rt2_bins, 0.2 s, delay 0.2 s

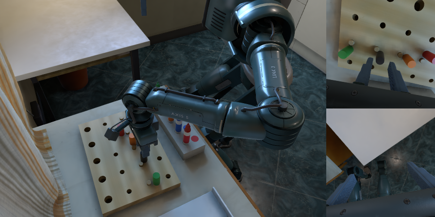R 372 -187 222, 0 0 -100, 0 -100 0, 110. L 395 414 88, 0 0 -100, 36 -93 0, 33. Base. Camera 375 849 727, -6 -67 -74, -100 7 1

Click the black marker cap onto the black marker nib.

0 128 128 128 128 128 128 0 128 128 116 128 128 128 178 128 128 128
